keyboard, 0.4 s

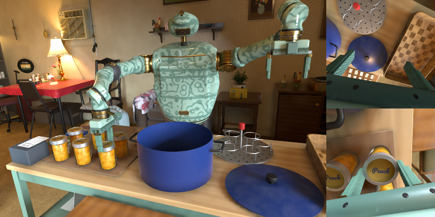R -253 391 846, 1 100 0, -28 0 -96, 69. L 439 139 826, 0 100 0, 97 0 -23, 110. Base. Camera 1282, -1 28 96, 100 5 0

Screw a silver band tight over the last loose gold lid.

R> z17 L> a8 f12 w11
